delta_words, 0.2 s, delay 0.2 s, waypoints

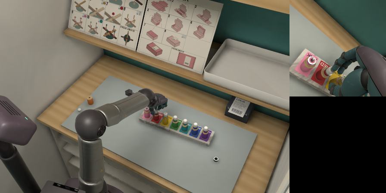R 1 1152 1006, 0 100 0, 45 0 89, 26, tips 15 27 124, 24 67 125, 7 68 125, -10 40 66, -22 39 60. Base. Camera 1277, -3 72 69, 100 4 0

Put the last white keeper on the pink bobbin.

R left 73 up 10 away 16 tipaway 0 open 15t500493500i500507500m499506500r500500500l500500500 B500501500
